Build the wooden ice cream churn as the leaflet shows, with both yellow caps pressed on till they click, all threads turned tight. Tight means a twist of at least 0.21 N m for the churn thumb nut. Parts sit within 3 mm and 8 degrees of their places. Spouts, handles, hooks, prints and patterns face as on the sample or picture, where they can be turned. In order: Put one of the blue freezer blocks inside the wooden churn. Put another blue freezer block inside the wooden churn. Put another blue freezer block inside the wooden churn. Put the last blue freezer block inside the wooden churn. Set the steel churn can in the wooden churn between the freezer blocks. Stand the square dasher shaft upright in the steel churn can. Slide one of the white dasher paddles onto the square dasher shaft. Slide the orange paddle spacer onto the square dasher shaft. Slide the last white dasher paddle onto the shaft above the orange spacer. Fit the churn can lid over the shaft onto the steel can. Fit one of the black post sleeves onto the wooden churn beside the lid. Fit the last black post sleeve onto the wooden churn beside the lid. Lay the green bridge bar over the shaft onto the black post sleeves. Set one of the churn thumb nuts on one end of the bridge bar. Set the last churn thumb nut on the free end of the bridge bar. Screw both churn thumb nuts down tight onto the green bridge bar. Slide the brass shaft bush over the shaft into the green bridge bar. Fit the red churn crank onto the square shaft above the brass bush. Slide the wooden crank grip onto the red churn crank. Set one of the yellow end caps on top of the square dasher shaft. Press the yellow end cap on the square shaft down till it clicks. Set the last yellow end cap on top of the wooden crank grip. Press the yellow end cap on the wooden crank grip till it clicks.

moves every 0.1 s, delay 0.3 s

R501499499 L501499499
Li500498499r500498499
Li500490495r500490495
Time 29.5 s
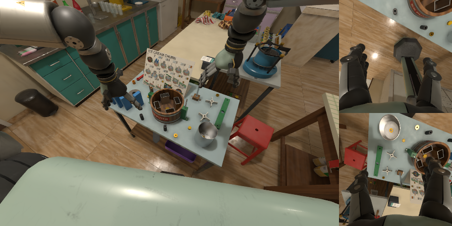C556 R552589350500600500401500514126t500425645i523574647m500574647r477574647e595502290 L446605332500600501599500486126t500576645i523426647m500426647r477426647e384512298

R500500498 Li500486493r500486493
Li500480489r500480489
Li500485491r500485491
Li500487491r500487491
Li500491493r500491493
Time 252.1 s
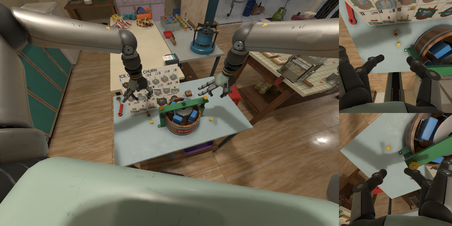C556 R567624364500600500401500513039t500471645i523600631m500528646r477602630e599525301 L456628365501600500599499513051t500535645i523397629m500466646r477397629e404526321

R518499493500483500500e509503495 L451507515e485515494
R517498494500483500500e508500494 L451507515501499501500e486517495
R517498493500483500500e508502495 L450507515502498501500
R517498493500482500500e509504495 L450507516503497501500
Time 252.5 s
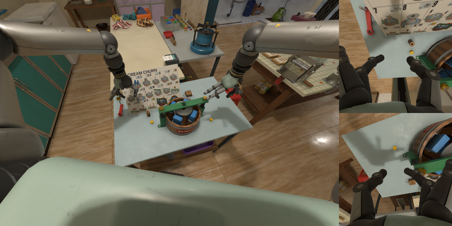C556 R575623362500600500401500487039t500471645i523603629m500528646r477601631e604525298 L434632373501600500599499513051t500535645i523397629m500466646r477397629e394531317

R518498493500482500500e508503495 L452508516504496501500e491515496
R518498493500483500500 L453510517505495502500e494516499
R518498493500483500500 L455514518505495502500e498518502
R518498494500483499500e507502495 L460518522505495502500e504522507
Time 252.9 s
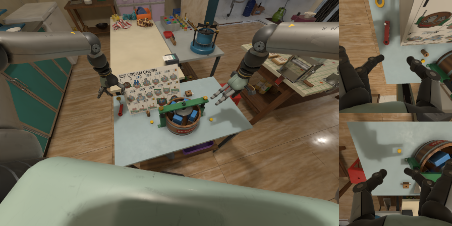C556 R583623359500600500408500461039t500471645i523603629m500528646r477601631e610525294 L412636380500600502599500516051t500535645i523397629m500466646r477397629e387537314

R518499493500483499500e509507495 L465524525506494503500
R519499493500483500500 L476530528506494503500
R520499493500483500500 L487535530505494503500
R521498492500483500500 L500538529505495503500
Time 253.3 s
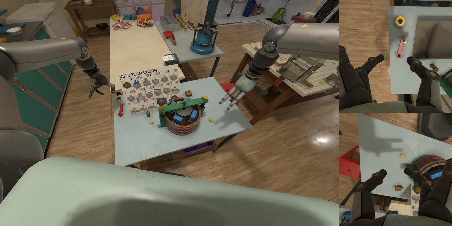C556 R591622357500600500422500438039t500471645i523603629m500528646r477601631e614525291 L392642389498600509597500523051t500535645i523397629m500466646r477397629e385545314

R521498492500482500500 L509538527505496502500
R522499492500483500500 L514533522504496502500
R522501491500484500500e509507493 L514526517503497502500
R521503492500486500500e509509494 L512519512
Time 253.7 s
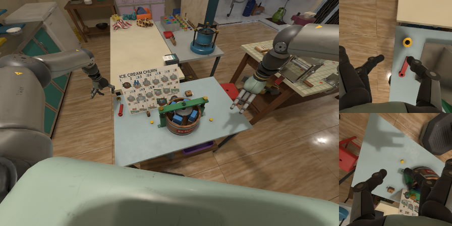C556 R599622354500600500441500420039t500471645i523603629m500528646r477601631e618525286 L384657403493599515595502532051t500535645i523397629m500466646r477397629e397558322

R518505493500489500500 L510511507502500500500
R512508495500494499500 L507503503
R506508496500498499500e502510502 L501499499
R502505497e501508502
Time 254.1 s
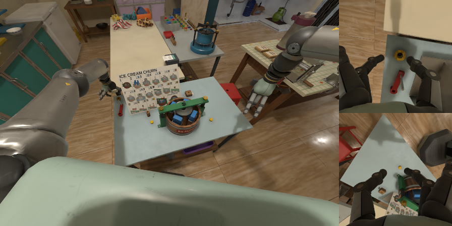C556 R608623351500600500462500408039t500471645i523603629m500528646r477601631e622526282 L388670411490598518593503536051t500535645i523397629m500466646r477397629e415573328

hold
hold
hold
hold
